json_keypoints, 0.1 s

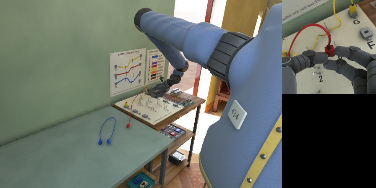R 172 -1063 90, 49 -52 -70, -87 -37 -34, 0, tips 0 -14 158, 15 20 160, -15 -1 158. Base. Camera 399 287 684, -10 -91 -40, -100 9 5
{"arm": {"points": [113.1, -1000.6, 174.1, 181.0, -1058.9, 93.5, 163.3, -1066.5, 86.6], "thumb": [0.0, -13.6, 157.9], "index": [15.2, 19.8, 160.3], "middle": [-15.2, -1.1, 158.1]}, "base": [0.0, 0.0, 0.000]}

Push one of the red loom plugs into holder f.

{"arm": {"points": [94.8, -1038.0, 161.2, 162.1, -1101.2, 83.9, 144.7, -1109.0, 77.8], "thumb": [0.0, -8.6, 154.5], "index": [15.2, 13.2, 157.3], "middle": [-15.2, -2.6, 157.1]}}
